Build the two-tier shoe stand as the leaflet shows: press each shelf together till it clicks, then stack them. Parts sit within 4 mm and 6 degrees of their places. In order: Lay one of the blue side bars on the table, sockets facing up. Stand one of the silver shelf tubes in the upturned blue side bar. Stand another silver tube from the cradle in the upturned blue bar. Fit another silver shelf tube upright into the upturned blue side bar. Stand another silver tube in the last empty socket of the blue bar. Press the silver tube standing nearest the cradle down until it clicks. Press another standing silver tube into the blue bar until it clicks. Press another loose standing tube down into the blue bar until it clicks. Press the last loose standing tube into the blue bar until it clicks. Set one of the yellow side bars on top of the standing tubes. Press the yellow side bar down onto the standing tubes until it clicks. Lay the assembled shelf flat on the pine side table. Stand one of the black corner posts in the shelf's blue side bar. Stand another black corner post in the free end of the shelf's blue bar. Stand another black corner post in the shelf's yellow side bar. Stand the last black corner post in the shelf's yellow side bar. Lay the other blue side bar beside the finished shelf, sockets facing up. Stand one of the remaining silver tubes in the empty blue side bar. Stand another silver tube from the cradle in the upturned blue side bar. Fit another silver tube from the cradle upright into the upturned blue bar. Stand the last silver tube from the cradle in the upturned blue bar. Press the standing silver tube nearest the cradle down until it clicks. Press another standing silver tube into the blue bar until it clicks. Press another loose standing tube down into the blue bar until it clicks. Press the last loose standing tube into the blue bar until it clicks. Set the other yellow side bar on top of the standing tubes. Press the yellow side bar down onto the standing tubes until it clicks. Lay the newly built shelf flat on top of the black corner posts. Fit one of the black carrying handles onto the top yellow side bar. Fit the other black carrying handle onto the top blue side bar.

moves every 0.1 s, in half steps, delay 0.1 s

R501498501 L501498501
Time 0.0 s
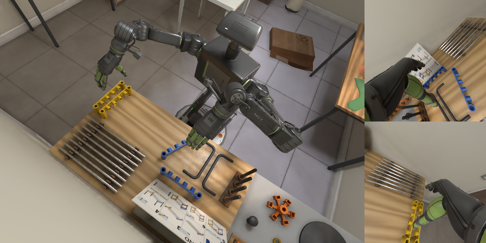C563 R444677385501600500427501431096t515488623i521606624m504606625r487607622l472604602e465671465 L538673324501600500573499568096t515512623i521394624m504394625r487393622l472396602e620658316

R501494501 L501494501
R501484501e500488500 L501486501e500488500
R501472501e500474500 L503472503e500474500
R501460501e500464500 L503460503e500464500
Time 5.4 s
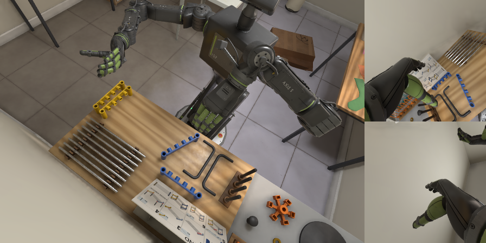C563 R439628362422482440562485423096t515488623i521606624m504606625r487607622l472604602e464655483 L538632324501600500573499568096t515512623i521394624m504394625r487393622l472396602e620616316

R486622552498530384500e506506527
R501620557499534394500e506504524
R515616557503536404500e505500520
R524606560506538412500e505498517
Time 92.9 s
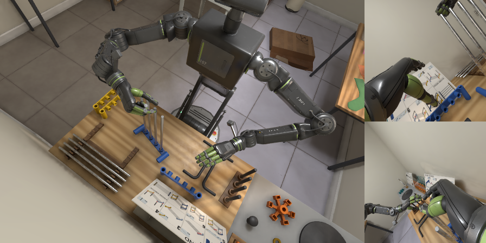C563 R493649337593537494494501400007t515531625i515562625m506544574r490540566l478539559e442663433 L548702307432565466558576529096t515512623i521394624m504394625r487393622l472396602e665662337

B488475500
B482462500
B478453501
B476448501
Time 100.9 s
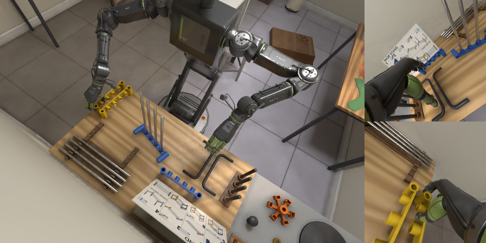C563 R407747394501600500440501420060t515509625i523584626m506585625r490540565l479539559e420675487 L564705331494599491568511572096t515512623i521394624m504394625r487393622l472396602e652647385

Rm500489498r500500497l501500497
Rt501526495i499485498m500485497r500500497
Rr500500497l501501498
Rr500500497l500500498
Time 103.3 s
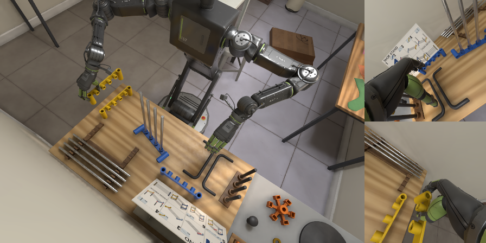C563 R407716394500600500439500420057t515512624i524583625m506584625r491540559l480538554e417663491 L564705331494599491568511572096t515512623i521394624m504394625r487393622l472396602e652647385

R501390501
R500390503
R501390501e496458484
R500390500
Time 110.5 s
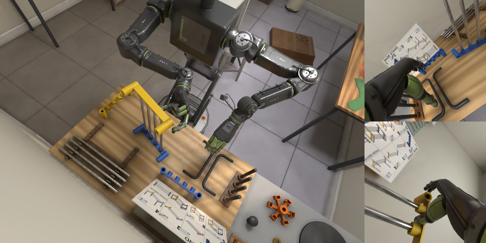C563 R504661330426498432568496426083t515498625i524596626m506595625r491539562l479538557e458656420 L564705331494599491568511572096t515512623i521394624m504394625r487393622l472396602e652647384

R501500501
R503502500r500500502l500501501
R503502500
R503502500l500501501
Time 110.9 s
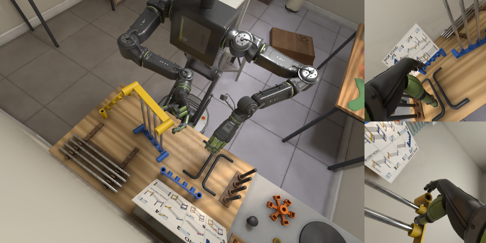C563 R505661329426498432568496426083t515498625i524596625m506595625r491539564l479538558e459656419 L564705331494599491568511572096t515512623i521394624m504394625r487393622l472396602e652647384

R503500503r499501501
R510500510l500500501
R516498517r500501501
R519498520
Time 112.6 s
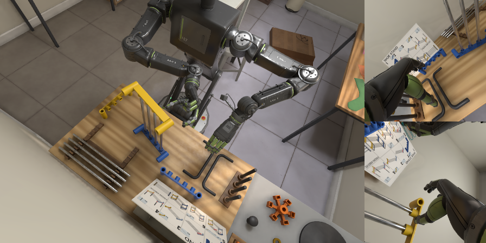C563 R514662337426498432568496426083t515498625i524596625m506595625r490540566l478539559e464657417 L564705331494599491568511572096t515512623i521394624m504394625r487393622l472396602e652647384

hold
hold
Rm500499500
Rt500498500i498503500m499486498
Rt500494499i495507499m499461482
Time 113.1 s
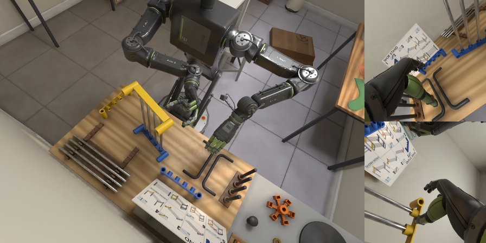C563 R514662337426498432568496426083t515498625i523596625m506594625r490540566l478539559e463657417 L564705331494599491568511572096t515512623i521394624m504394625r487393622l472396602e652647384

Rt500492499i493508499m499456463
Rt500493499i494506499m500468459
Rt500496499i497503499m501488473
hold
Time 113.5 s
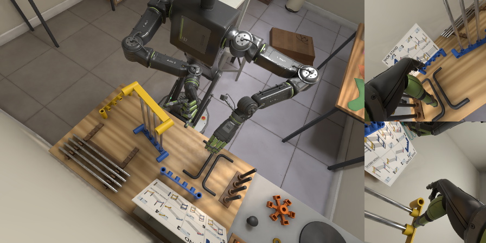C563 R514662337426498432568496426072t515489623i516605624m505545584r490540566l478539559e463657417 L564705331494599491568511572096t515512623i521394624m504394625r487393622l472396602e652647384

Rm501499494
Rm500499495
R497494506502500496500t500514501i499488501
R494486505506500489500t500515501
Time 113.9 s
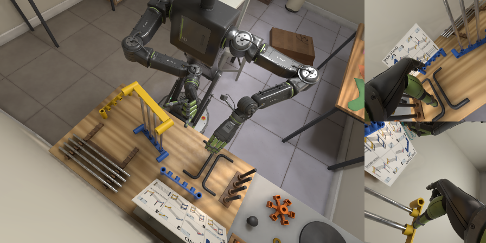C563 R514662337426499432568496426070t515489623i516604624m506543575r490540566l478539559e463657417 L564705331494599491568511572096t515512623i521394624m504394625r487393622l472396602e652647384

R488476508509502480500t500512500i500487500
R484468509514502474500t500511500i500489500e487484504
R481466509517500468500t500513500i500488500e484460504
R481464509515500467500t500512500i500488500e479444506
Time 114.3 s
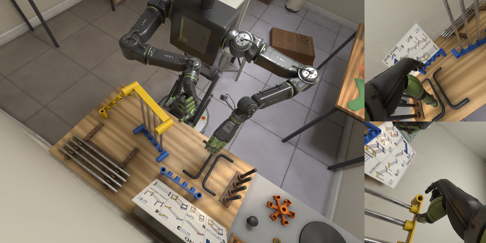C563 R511658338427517434566492425042t515507625i515585625m506543574r490540566l478539559e461656418 L564706331494599491568511572096t515512623i521394624m504394625r487393622l472396602e652647384

R481464509515500467500t500510500i500488500e481438509
R481466509518502467500t500509500i500488500e483444511
R481470509518502467500t500509500i500488500e481468512
R481476509518502467500t500509500i500494500
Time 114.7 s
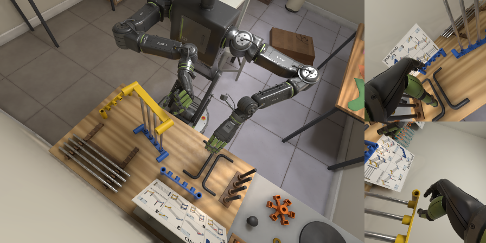C563 R508652339434543438562485423021t515521625i515570626m506543574r490540566l478539559e456643420 L564705331494599491568511572096t515512623i521394624m504394625r487393622l472396602e652647384

R481480506515500467500t500509500i500495500
R483486505515500467500t501511497i502487496m500500499r500500499l501501499
R483490505517502468500t500503500i500497500m500501500r499500500l501500500
R484492507517502468500t501511497i502489497m500500499r500500499l500500499
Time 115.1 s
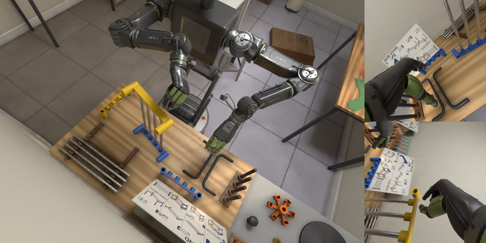C563 R505649341447565445557480421003t515533623i516558624m506543573r490540565l479539559e453643423 L564705331494599491568511572096t515512623i521394624m504394625r487393622l472396602e652647384

R484494507518502467500t500498501i499505501m500500501r500500501l500500501
R483494505518500467500i499505501
R481494506515500467500
R481496506515502467500
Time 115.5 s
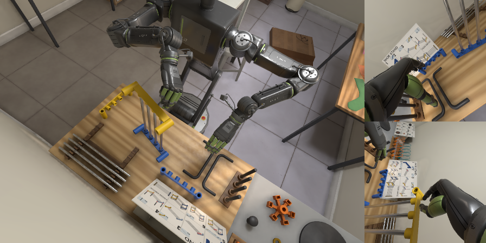C563 R502649342466583456551477417005t515532624i516561625m506543574r490540566l479539560e450645424 L564705331494599491568511572096t515512623i521394624m504394625r487393622l472396602e652647385

R483496505517502468500
R483496505517502468500
R483496505517500468500
R483496505517500465500
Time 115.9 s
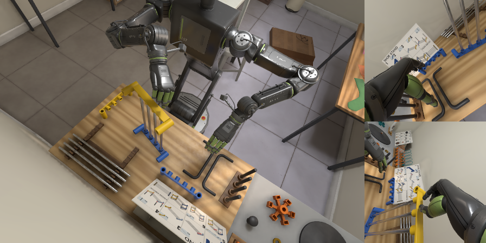C563 R499649343487594467544476413006t515531624i516562625m506543574r490540566l479539560e448648425 L564705331494599491568511572096t515512623i521394624m504394625r487393622l472396602e652647385

R483496505517502465500
R481498506517502468500
R481498506517500468500
R483498505517500468500
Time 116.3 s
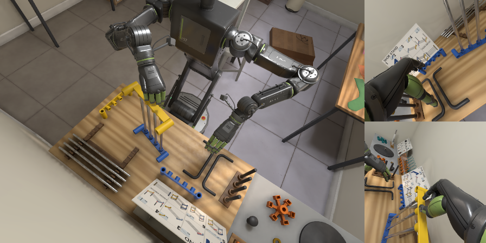C563 R496649344512597480537477410007t515531624i516562625m506543574r490540566l479539560e447652426 L564705331494599491568511572096t515512623i521394624m504394625r487393622l472396602e652647385

R483498505517502468500
R483498505517502468500
R483500505515502467500
R483500505517502465500
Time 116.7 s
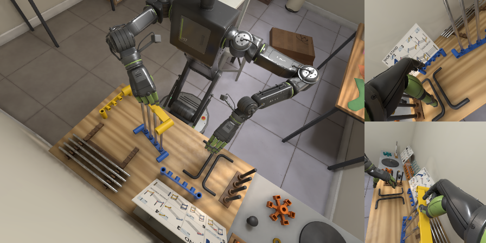C563 R494649344535593492531480407007t515531624i516562625m506543574r490540566l479539560e447655427 L564705331494599491568511572096t515512623i521394624m504394625r487393622l472396602e652647385

R481500506518500467500
R483502508517500468500e497508503
R483502508517502468500
R480500508517502468500
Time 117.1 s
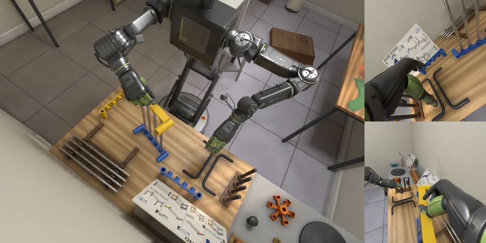C563 R491649345558582503526485405007t515531624i516562625m506543574r490540566l479539560e447658427 L564705331494599491568511572096t515512623i521394624m504394625r487393622l472396602e652647385

R480502508515500467500
R480502508515500467500
R480502508518502467500
R478502509518502467500
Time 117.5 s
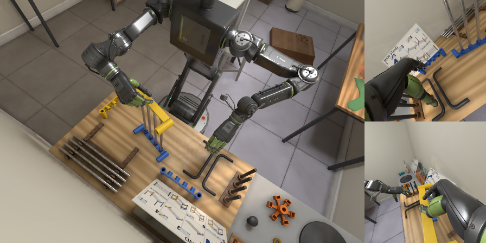C563 R487649347576564512522491403007t515531624i516562625m506543574r490540566l479539560e446662428 L564706331494599491568511572096t515512623i521394624m504394625r487393622l472396602e652647385

R478502509517500468500
R478504509515500469500
R493506510512500475500
R512514510508500485500
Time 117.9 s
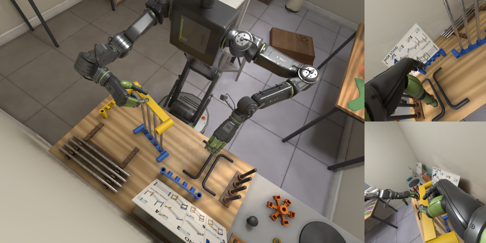C563 R483650348589542518520499402007t515531624i516562625m506543574r490540566l479539560e447666429 L564705331494599491568511572096t515512623i521394624m504394625r487393622l472396602e652647385

R520514509503500494500
hold
hold
hold
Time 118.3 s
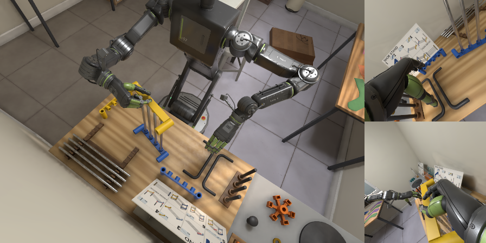C563 R486652349591538519520500402007t515531624i516562625m506543574r490540566l479539560e448670430 L564705331494599491568511572096t515512623i521394624m504394625r487393622l472396602e652647385

hold
R498504504
R497510506
R497510506
R498508504
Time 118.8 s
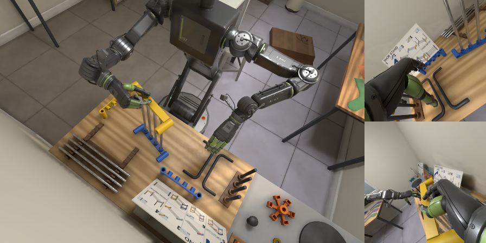C563 R486654349591538519520500402007t515531624i516562625m506543574r490540566l479539560e447671430 L564705331494599491568511572096t515512623i521394624m504394625r487393622l472396602e652647385

R500508503
R500512503
R498516504t499500500
R498524504t498500500
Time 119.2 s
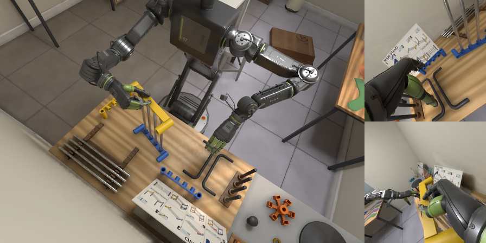C563 R486655349591537518520499402007t517531624i516562625m506543574r490540566l479539560e448672431 L564705331494599491568511572096t515512623i521394624m504394625r487393622l472396602e652647385

R497532503i498501500
R496538501504500502500t496500500
R497538500
Rt494499500i496501500
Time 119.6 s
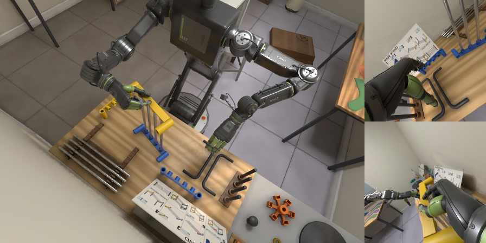C563 R486656350592536518520497402006t519532624i518563625m506543574r490540566l479539560e448674431 L564705332494599490568511572096t515512623i521394624m504394625r487393622l472396602e652647384

Rt496503499i498498499r500500499
Rt497509498i499492498m500500497r500500497l500500498
R499534501t498515495i500486495l501500497
R499524501t498519493i500482493m500500497r500500497
R500512503t497514495i500484494m500500497r500500497l501501497
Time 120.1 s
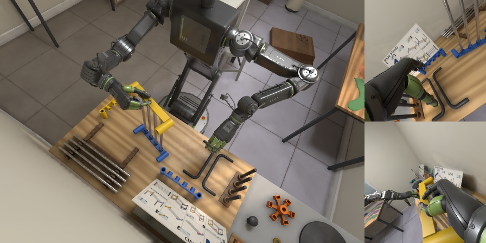C563 R486656349592535517520497402000t519541622i518561625m506543572r490540564l479539557e448674431 L564705331494599491568511572096t515512623i521394624m504394625r487393622l472396602e652647384

R497500506t498503499i500488496m500500497r500500497
R496492507t499500500i500492498m500500497r500500497l500500498
R497480506t499497501i500495499m500500497r500500497l500500498
R497470506t499494502i499500500m500500497l500500498
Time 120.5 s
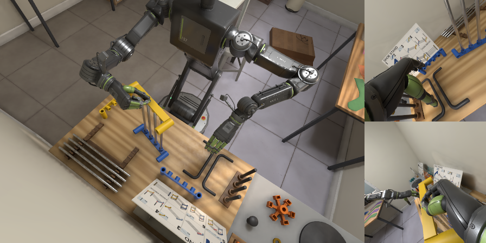C563 R485655349591537519520500402000t517544621i517555623m506543568r490540560l479540554e448673431 L564706331494599491568511572096t515512623i521394624m504394625r487393622l472396602e652647384

R486468502t499488503i499508502m500500506r500500505l500499504
R470470498l500499505
R465474495t499493502
R468478498m500500502r500500502l500500502
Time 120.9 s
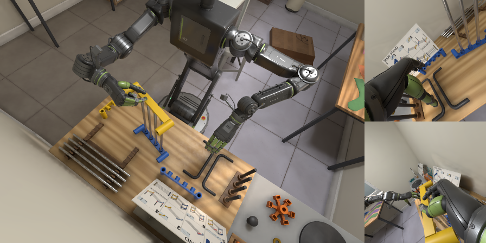C563 R481649348591537519520500402005t516533624i516562625m506543572r490540564l479539558e447667429 L564705331494599491568511572096t515512623i521394624m504394625r487393622l472396602e652647385

R482486501r500500502
R493494504m500500501l500500501
hold
hold
hold
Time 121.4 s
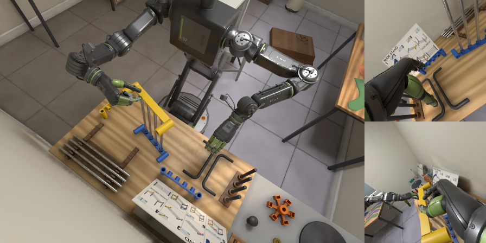C563 R478646348591537519520500402007t515531625i516563625m506543574r490540566l478539559e447662428 L564705331494599491568511572096t515512623i521394624m504394625r487393622l472396602e652647385

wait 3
B503500500
B513499500
B523498499
B526498499
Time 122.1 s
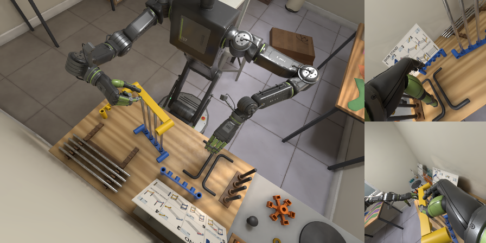C563 R477646347591537519520500402007t515531625i516563625m506543574r490540566l478539559e445662427 L563705330494599490568511572096t515512623i521394624m504394625r487393622l472396602e650647383

B519499499
hold
hold
hold
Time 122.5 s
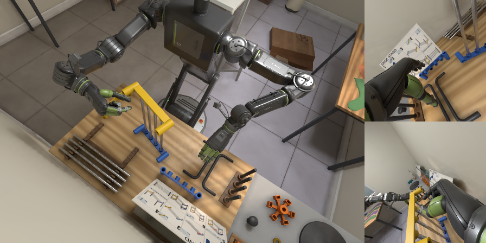C563 R469648338591536519520501402007t515531625i516563625m506543574r490540566l478539559e440662420 L556706321495599491569510572096t515512623i521394624m504394625r487393622l472396602e645647376

hold
hold
hold
hold
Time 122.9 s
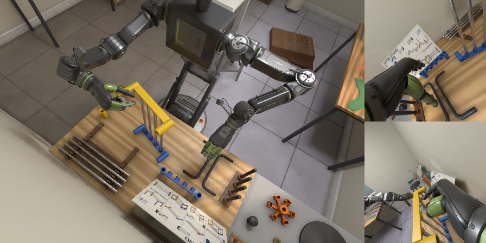C563 R472646341591537518520500402007t515531625i516563625m506543574r490540566l478539559e441662421 L559705324494599490569511572096t515512623i521394624m504394625r487393622l472396602e646647377

hold
hold
hold
R490500515498504507500 L491498508491502503500t500491501i500509501m500509500r500510500l500507504
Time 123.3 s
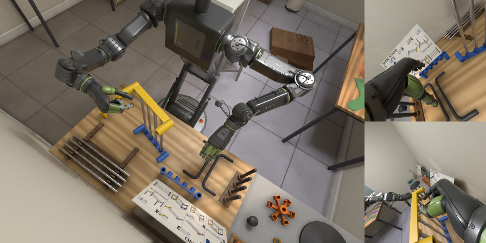C563 R471647340591537519520500402007t515531625i516563625m506543574r490540566l478539559e441663421 L558705323494599491569511572096t515512623i521394624m504394625r487393622l472396602e646647377

R478504523498508516500 L478500512484504507500t500489501i500512501m500512500r500512500l500509505
R465504536496514523500 L470502520476506509500t500487501i500512500m500512500r500512500l501509504
R459504544493516528500 L465500527469508510500t500495500i500504500m500505500r500505500l501504502
R456504550493518531500 L462500530467512509500t500499500m500501500r500504500l500503501
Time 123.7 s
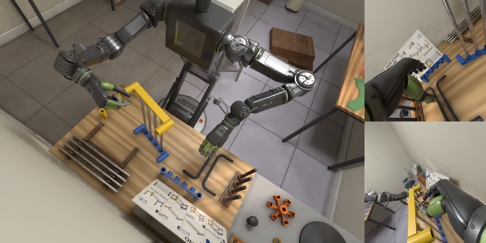C563 R467648344588547513514501401007t515531625i516563625m506543574r490540566l478539559e436665426 L554706325490597480570521568080t515501624i521407625m504405625r488405622l472405607e646647377

R459504550493518531500 L461500528467516509500t500491501i500505501m500503500
R457506548493518531500 L461502526466518505500t500498500i500502500
R459508547495518532500 L461502526467518500500t500490500i500505500
R457506548495518532500 L462500524468518498500t500503500i500498500
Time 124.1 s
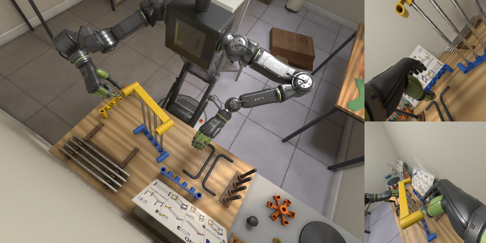C563 R457650354575566498500497400007t515531625i516563625m506543574r490540566l478539559e427668437 L545706330481589458575541553069t515494625i521411626m504409625r488409622l472408608e644649375

R457506548493518531500 L462500524468520495500t500503500i500498500l501501501
R457508548493518531500 L464500523468522495500
R460506548495518532500 L464502523469520496500l500500501
R460506548495518532500 L464504523469520496500
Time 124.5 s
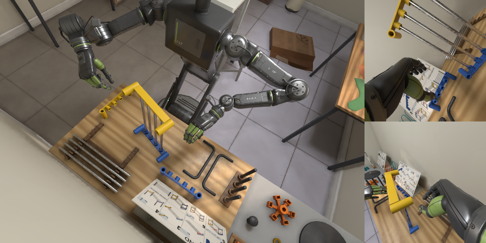C563 R447653363556582485487491401007t515531625i516563625m506543574r490540566l478539559e420668449 L537706334476578442582549530071t515496625i521409626m504410625r488409622l473408608e641655371

R459508547493518531500 L465504522469520493500
R459510547493518531500 L465502522469520493500
R459508547495518532500 L465502522469520496500
R460508545496518531500 L467504523469522496500
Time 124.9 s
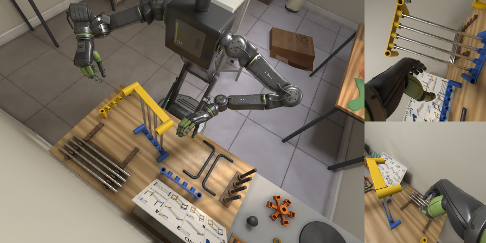C563 R437655372532591475477482404007t515531625i516563625m506543574r490540566l478539559e415668462 L529707338469564430587549506072t515496625i521409626m504410625r488409622l473409609e637661367

R462510547495518530500 L467504523470522495500
R462510547493518531500 L465502522470520495500e478520485
R460510545495518532500 L465502522469520496500
R462510544495518532500 L465502519468520495500
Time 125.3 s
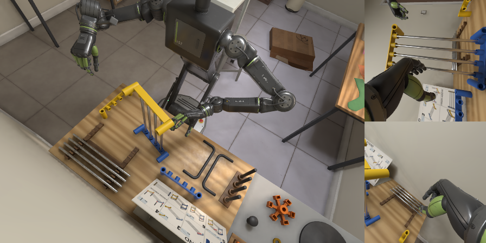C563 R428658382505595468469471409007t515531625i516563625m506543574r490540566l478539559e412668475 L521707342459548423587545481072t515496625i521409626m504410625r488409622l473409609e632666365

R466510540495516530500 L467504520469520493500
R473508533496514523500 L467504520469520496500
R481506523498510516500 L467504520469520496500
R490502512500504508500 L467504517470520495500
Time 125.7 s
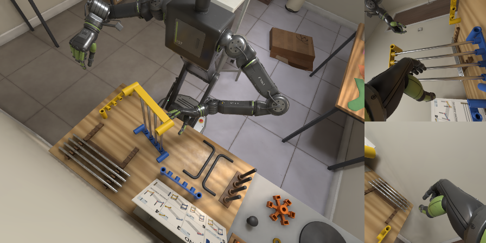C563 R419660390481592466465461415007t515531625i516563625m506543574r490540566l478539559e412668487 L513707346448530420584534458072t515496625i521409626m504410625r488409622l473409609e628671363

L467504517470522495500
L468502519470522495500
L468502519470520495500
L467502517469520496500e472508485
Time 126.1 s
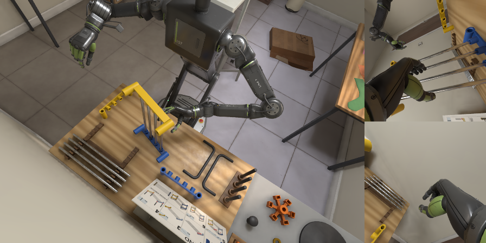C563 R417661391477591466465460415007t515531625i516563625m506543574r490540566l478539559e412668489 L505708350436515424577519439072t515496625i521409626m504410625r488409622l473409609e623675361

L470502517472518496500
L477500513477514496500
L484500509484510498500
L493498504493506498500
